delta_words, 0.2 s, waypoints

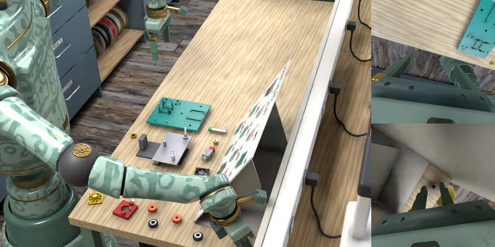R 73 1020 846, 30 94 14, 42 0 -91, 31. L -140 904 1590, 1 100 0, -29 0 -96, 110. Base. Camera 1055, -4 61 79, 100 6 0

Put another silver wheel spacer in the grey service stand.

R right 1 down 15 tipaway 0 L right 0 B500500500
